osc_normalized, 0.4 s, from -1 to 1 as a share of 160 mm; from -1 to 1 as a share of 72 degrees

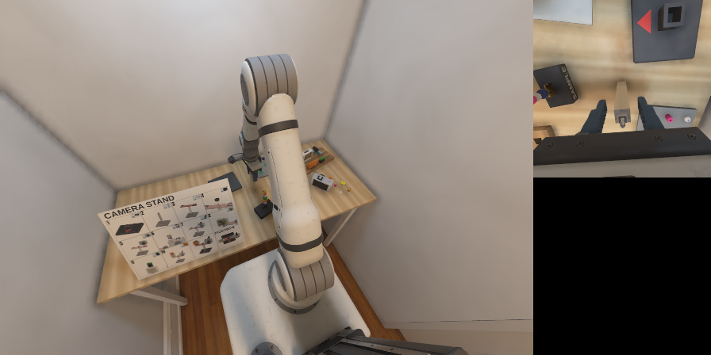R 548 -33 107, 1 0 -100, 99 15 1, 48. Base. Camera -5 121 774, 59 -25 -77, -38 -92 0

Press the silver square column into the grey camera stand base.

[0.001, 0.000, -0.003, 0.000, 0.000, 0.000, 0.83, 0.000, 0.000, 0.000]
